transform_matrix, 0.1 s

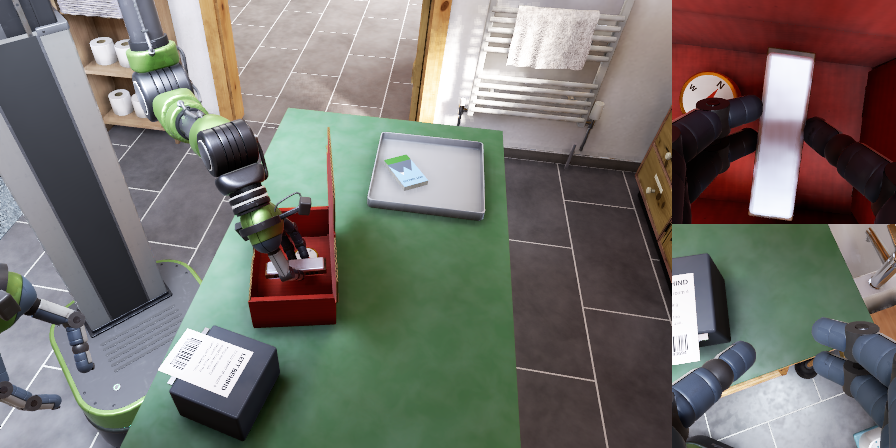R 665 -149 196, 57 22 -79, 42 -90 5, 34, tips 0 -26 145, 12 25 147, -12 25 147. L 594 222 69, 20 36 -91, 84 -54 -3, 24, tips 0 19 145, 12 -21 146, -12 -22 146. Base. Camera 1093 -84 737, -56 44 -70, 62 79 0
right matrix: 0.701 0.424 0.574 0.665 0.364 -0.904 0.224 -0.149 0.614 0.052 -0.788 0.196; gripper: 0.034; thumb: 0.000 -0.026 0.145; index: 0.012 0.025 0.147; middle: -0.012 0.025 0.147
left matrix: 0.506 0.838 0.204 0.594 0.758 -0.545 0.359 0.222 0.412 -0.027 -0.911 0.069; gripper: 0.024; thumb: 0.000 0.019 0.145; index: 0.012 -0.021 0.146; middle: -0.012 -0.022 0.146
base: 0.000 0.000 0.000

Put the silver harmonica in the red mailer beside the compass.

right gripper: 0.035; thumb: 0.000 -0.027 0.145
left matrix: 0.514 0.840 0.177 0.595 0.778 -0.543 0.317 0.224 0.362 -0.025 -0.932 0.030; gripper: 0.008; thumb: 0.000 0.008 0.141; index: 0.012 -0.008 0.142; middle: -0.012 -0.012 0.143
